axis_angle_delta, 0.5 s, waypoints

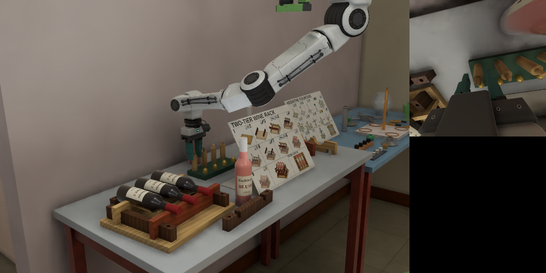R 831 228 83, -1 0 -100, -1 -100 0, 39. Base. Camera -284 1385 619, 65 -71 -27, -74 -67 -3

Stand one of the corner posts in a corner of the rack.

position: 0.0 -0.1 -0.9; rotation: 0.64 -0.72 -0.26 0.1
base: 0.0 0.0 0.0
